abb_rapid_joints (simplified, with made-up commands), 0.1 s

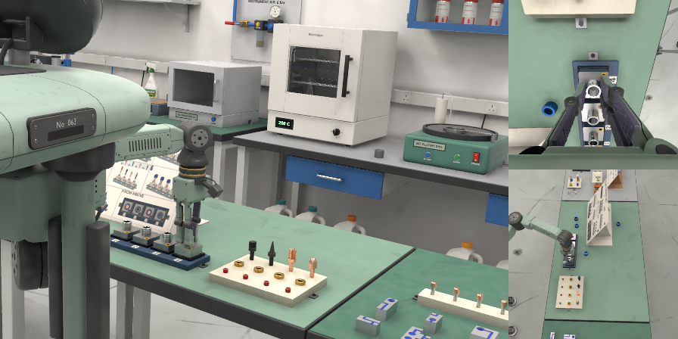R joints -46 100 84 89 80 96 60, 779 11 68, 0 0 -100, -97 24 0, 23. Torso joints 606. Base. Camera -605 -614 584, 92 31 -22, 34 -94 7
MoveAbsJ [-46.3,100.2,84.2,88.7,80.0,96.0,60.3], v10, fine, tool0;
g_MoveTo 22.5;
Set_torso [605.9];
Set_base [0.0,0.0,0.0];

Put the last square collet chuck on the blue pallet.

MoveAbsJ [-46.4,99.9,84.4,89.0,80.2,95.8,60.2], v30, fine, tool0;
g_MoveTo 13.5;
